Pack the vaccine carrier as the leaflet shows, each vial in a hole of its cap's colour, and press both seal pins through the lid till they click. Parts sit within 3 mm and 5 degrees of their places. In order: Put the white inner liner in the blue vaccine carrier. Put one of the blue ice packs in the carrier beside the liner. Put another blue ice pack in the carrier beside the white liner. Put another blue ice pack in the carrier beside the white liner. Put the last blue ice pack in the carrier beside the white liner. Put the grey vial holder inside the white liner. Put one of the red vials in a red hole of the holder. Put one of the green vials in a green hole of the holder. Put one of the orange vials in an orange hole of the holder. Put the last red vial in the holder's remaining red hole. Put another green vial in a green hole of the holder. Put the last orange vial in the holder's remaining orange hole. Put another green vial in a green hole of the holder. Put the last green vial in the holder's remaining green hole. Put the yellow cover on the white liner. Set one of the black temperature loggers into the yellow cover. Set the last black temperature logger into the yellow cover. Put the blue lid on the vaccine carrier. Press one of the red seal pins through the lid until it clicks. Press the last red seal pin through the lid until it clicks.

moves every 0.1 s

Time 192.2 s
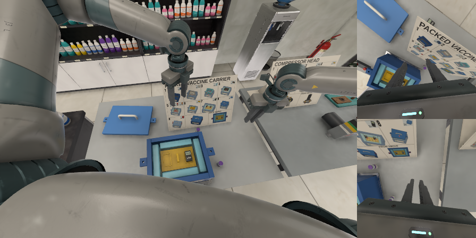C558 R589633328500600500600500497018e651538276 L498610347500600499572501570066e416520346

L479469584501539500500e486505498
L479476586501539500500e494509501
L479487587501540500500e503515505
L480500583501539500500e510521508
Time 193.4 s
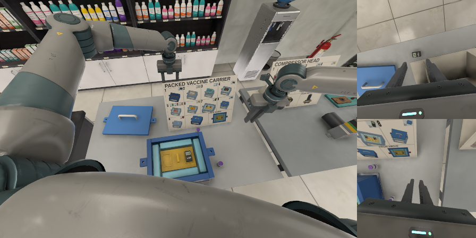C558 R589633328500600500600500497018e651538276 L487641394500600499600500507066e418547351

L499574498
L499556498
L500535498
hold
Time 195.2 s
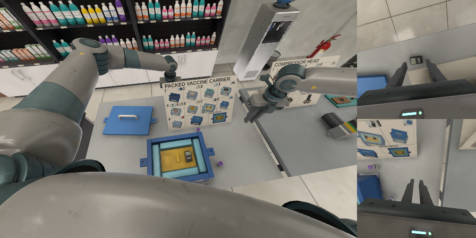C558 R589633328500600500600500497018e651539276 L487665394500600500600500507066e421562351

L499519500501501500500
L499521500
L499520499
L500515499
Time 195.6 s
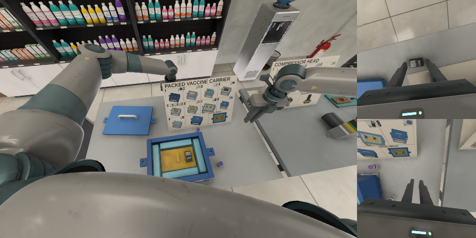C558 R589633328500600500600500497018e651539276 L487671394500600500600500506066e422566351

hold
hold
L499500499500500500478
hold
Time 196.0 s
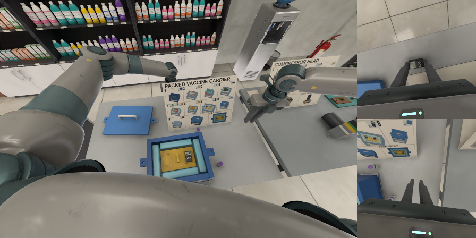C558 R589633328500600500600500497018e651539276 L487673394500600500600500506049e423567351

hold
hold
L499499499500500500493
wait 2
L499487499e501491502
L499473499
L500450499
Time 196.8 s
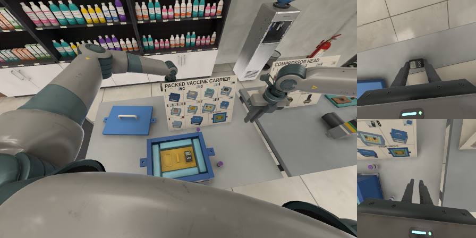C558 R589633328500600500600500497018e651539276 L487671394500600500600500506049e423565351

L500432499
L500418499e487453500
L499412499e490449499
L499410498e492450498
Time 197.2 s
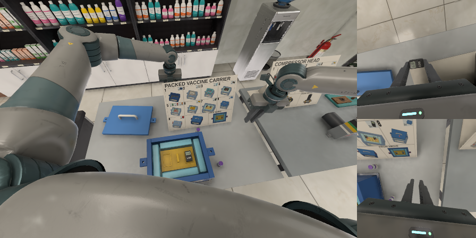C558 R589633328500600500600500497018e651538276 L487647394500600501600500506049e418551351

L499409498e494450496
L499408498e496453495
L499408497e497453493
L501409493e499454492
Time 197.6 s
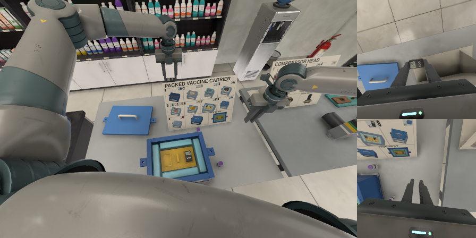C558 R589633328500600500600500497018e651538276 L487619394500600501600500506049e415535350

L503414485500501500500e499456491
L507434471500511500500e498466492
L511458456499523500500e497478494
L516487441499533500500e497491497
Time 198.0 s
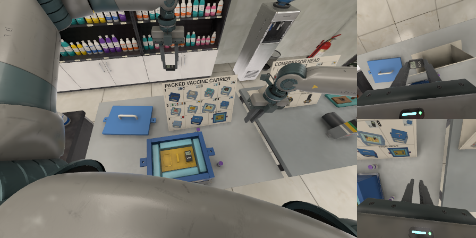C558 R589633328500600500600500497018e651538276 L489597387500600501600500497049e413523347

L519508430499539500500e498501500
L522521423499541500500e502509503
L523527419499542500500e507512505
L523530417499543500500e514513507
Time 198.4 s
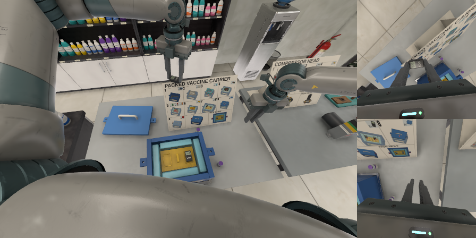C558 R589633328500600500600500497018e651538276 L496601365500600501590501456049e413523347

L523531416499543500500e521513508
L523532416499543500500
L523531416499543500500
L523531416499543500500
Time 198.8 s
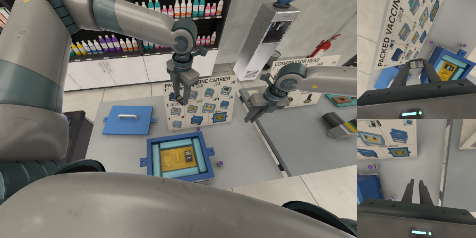C558 R589633328500600500600500497018e651538276 L503610340499600501561501420049e421527349

L523531416499543500500e551519511
L523531416499543500500e560519509
L523531416499542500500e567521507
L522531419499542499500e572523502
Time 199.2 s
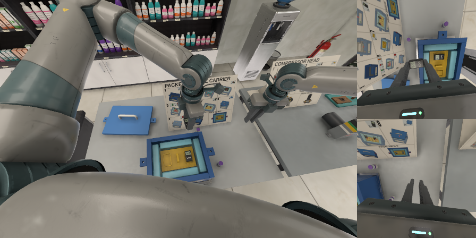C558 R589633328500600500600500497018e651538276 L510620314499600501518501402049e439532352

L520531425499539499500
L515531443499530499500
L509529462499519500500
L504521480
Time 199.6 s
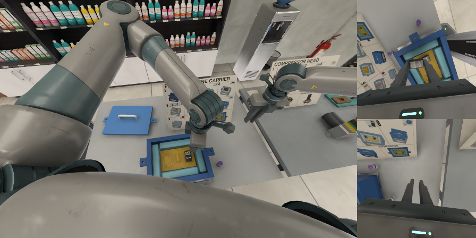C558 R589633328499600500600501497018e650538277 L515631295500600501483501401049e458540352

hold
hold
L499501498
hold
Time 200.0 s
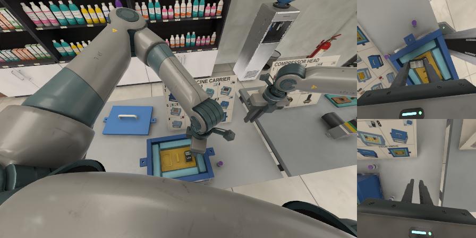C558 R589633328500600500600500497018e651538276 L516634293500600500480500402049e461543351

hold
B500500501
B498501509
B494502524
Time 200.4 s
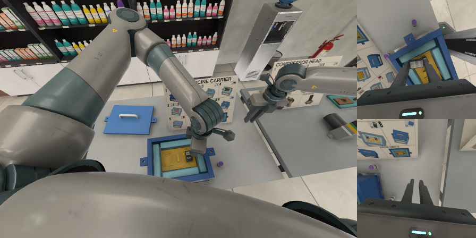C558 R588633328499600500600501497018e651538275 L516634292499600500480500402049e462543352

B490504541
L497499498500500499500 B487505555
B485505563
L498499499 B485505567
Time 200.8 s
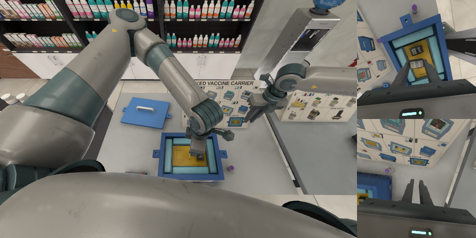C558 R589633328500600500600500497018e653538273 L516634292500600500480500402049e465543353

B485505565
B487505557
B490504545
B494502529
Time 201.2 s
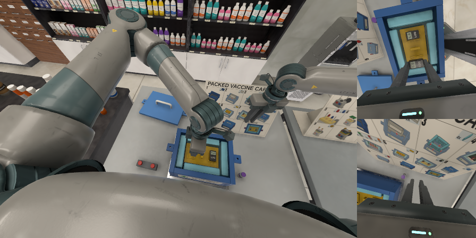C558 R589633329500600500600500497018e651538277 L516634293500600500480500402049e461543352

hold
hold
L501501499 B500500500
L500507499
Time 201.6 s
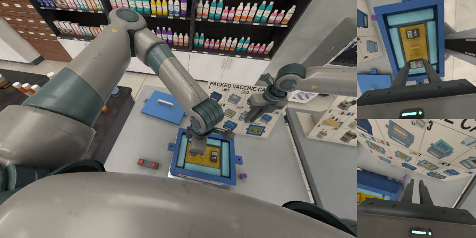C558 R589633328499600500600501497018e650538276 L516634292500600500480500402049e460543351

L499514499
L499519499
L501520499
L501515499
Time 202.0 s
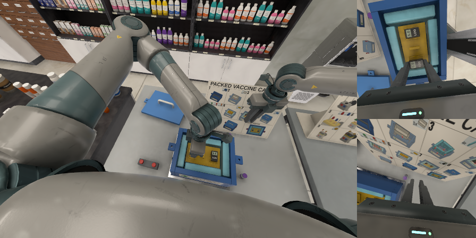C558 R589633328500600500600500497018e651538276 L517640292500600500480500402049e462547352

hold
L499503499
hold
hold
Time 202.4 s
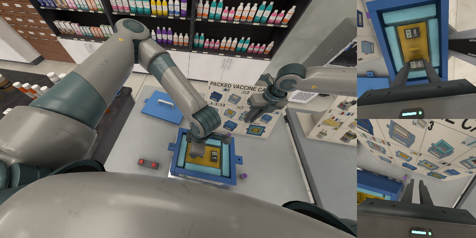C558 R589633328500600500600500497018e651538276 L517641292500600500480500402049e462549351

hold
L498503499
L497507499500500499500
L497512499
L497514499
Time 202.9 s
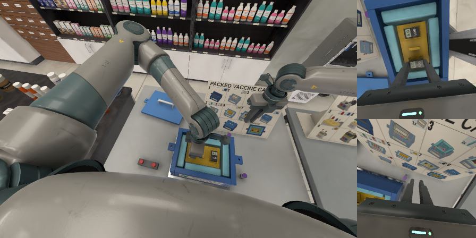C558 R589633328499600500600501497018e650538276 L516643292500600500480500402049e461551352

L498515499
L499514499
L499510499
hold
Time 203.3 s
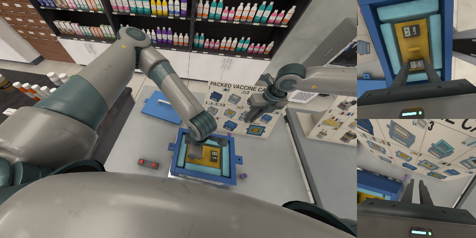C558 R589633328500600500600500497018e651538276 L516647292501600500480500402049e461555351

hold
hold
L499500499500500500510
L499500499500500500508
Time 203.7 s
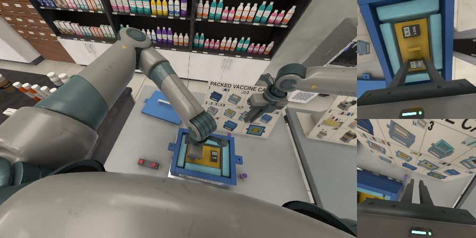C558 R589633328500600500600500497018e651538276 L516648292501600500480500402057e461555352

hold
hold
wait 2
L499487499
L498474500
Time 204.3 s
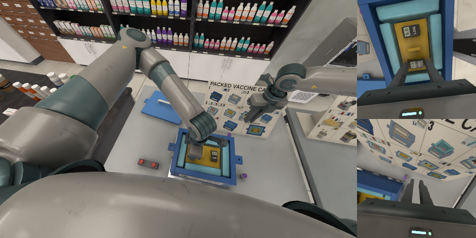C558 R589633328500600500600500497018e651538276 L516648292500600500480500402057e461555351

L497462504500494500500
L494458509500487500500
L493466513500476500500
L491477515500467500483
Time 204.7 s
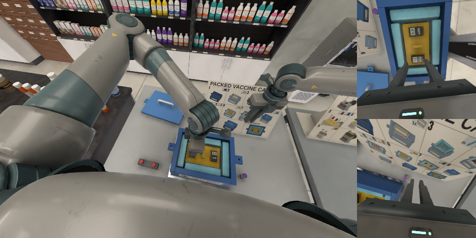C558 R589633328499600500600501497018e650538276 L515636295501600500491500400057e457545352

L490488517500461500500
L490494519500458500500
L489498521500457500500
L489499522500456500500
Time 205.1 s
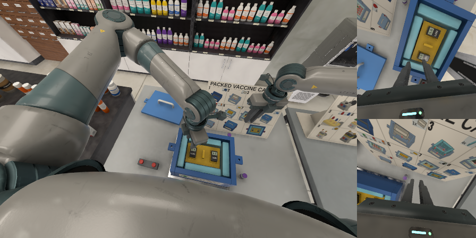C558 R589633328500600500600501497018e651538276 L513633300501600500528500404040e450544353

L489500522500456500500
L489500522500456500500
L489501522500456500500
L488501522500457500500
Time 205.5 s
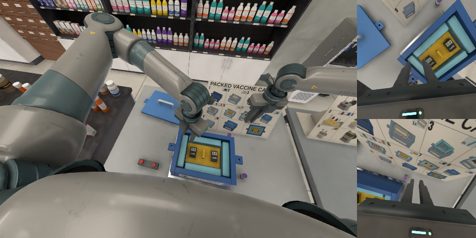C558 R589633328500600500600500497018e651538276 L510633308500600500573500432040e441546354

L487501525500457500500
L485501529500456500500
L480503541500456500500
L475505552500456500500
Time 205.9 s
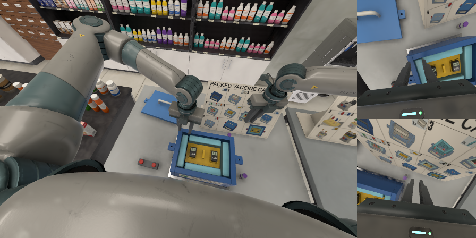C558 R589633328499600500600501497018e651538276 L506634317500600500596500473040e431548353

L471508562500456500500
L468509566500456500500
L468510567501456501500
L468510567501457501500e462503491
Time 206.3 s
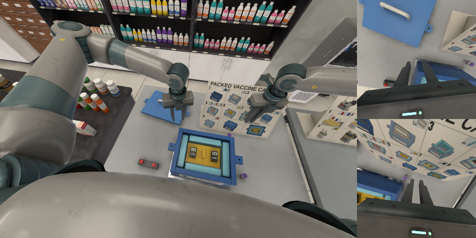C558 R589633328500600500600500497018e651538276 L498636334500600499599500514040e415550351

L468510567501457501500
L468510568501457500500
L468510568501456500500
L468510567501456500500
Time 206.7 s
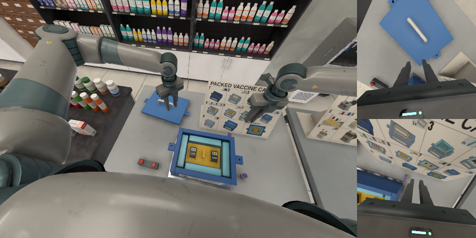C558 R589633328500600500600500497018e651538276 L488640358500600499578500562040e406551348

L469511565501457500500
L471513560501460500500
L478517546501469500500e499510499
L485521530501480500500
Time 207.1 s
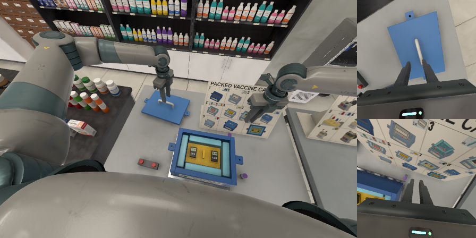C558 R589633328500600500600500497018e651538276 L479644377500600499544501590040e402555347

L492517516
hold
hold
hold
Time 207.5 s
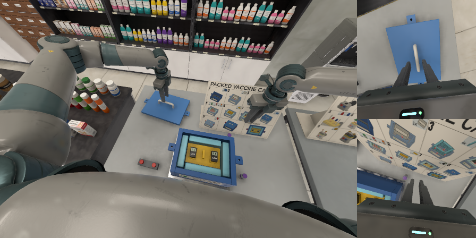C558 R589633328500600500600500497018e651539276 L477649381500600500537500593040e403557347

L500500499
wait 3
L500499499
hold
hold
L500503500
L499508500
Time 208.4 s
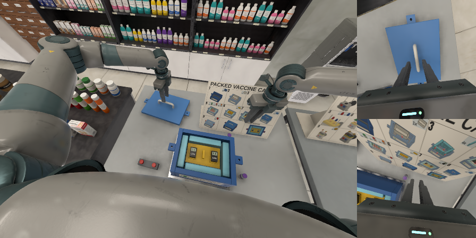C558 R589633328500600500600500497018e651539276 L477649381500600500537500593040e403558347

L499514500
L499519500
L499526500
L499532499
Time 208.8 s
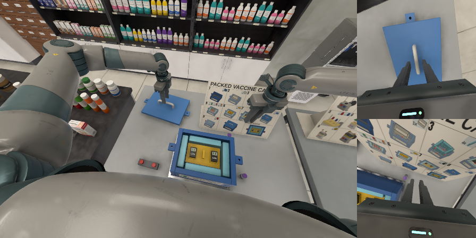C558 R589633328500600500600500497018e651539276 L477655382500600500537500593040e404561347

L499532499
L500526499
L500516499
hold
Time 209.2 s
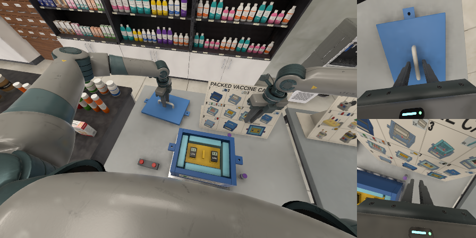C558 R589633328500600500600500497018e651539276 L477663382500600500537500593040e405566347

hold
L499500499500500500460
hold
hold
